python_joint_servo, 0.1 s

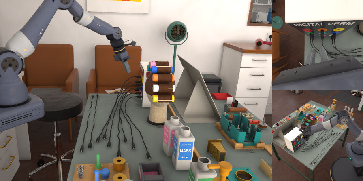R joints 13 49 66 -10 44 25, 667 -166 187, 33 -20 -92, -52 -86 0, 19. Torso joints 524. Base. Camera -439 -1042 545, 76 56 -32, 60 -80 4
arm.servo_j([0.223, 0.849, 1.158, -0.181, 0.763, 0.429])
arm.gripper.move(0.019)
torso.move(0.524)
base.move(0.000, 0.000, 0.000)

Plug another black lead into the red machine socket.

arm.servo_j([0.187, 0.812, 1.272, -0.129, 0.671, 0.285])
